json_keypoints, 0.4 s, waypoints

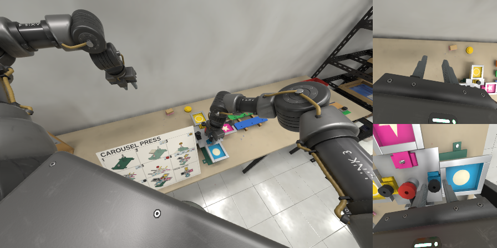R 531 18 103, 0 0 -100, -71 -70 0, 38. L 528 474 354, 41 19 -89, 47 -88 3, 38. Base. Head 20 52. Camera 121 27 729, 58 21 -78, 34 -94 0
{"right": {"points": [531.3, 18.2, 223.4, 551.7, 38.7, 103.4, 510.6, -1.9, 103.4]}, "left": {"points": [478.3, 450.8, 460.8, 541.2, 448.1, 354.6, 513.8, 499.1, 352.9]}, "base": [0.0, 0.0, 0.000], "head": [0.350, 0.902]}

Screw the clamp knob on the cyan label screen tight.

{"right": {"points": [531.9, 17.6, 223.2, 537.6, 25.8, 103.2, 525.8, 9.6, 103.2]}, "left": {"points": [478.3, 450.4, 460.8, 541.2, 447.7, 354.6, 513.8, 498.8, 352.9]}, "base": [-0.2, 0.0, 0.000], "head": [0.348, 0.902]}
